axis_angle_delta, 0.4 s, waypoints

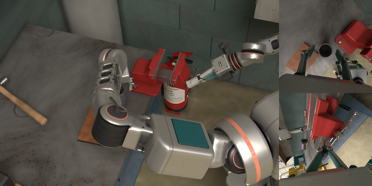R 481 188 971, 29 80 -53, 14 -58 -80, 0. L 589 452 978, 28 -6 -96, -23 -97 0, 86. Camera -413 723 2347, 56 -20 -81, -43 -90 -7

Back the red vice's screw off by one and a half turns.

right position: -0.1 0.4 -0.3; rotation: 0.68 -0.24 -0.69 0.1; gripper: 0.0
left position: 0.1 0.0 -0.8; rotation: -0.22 -0.84 -0.50 0.5; gripper: 4.9
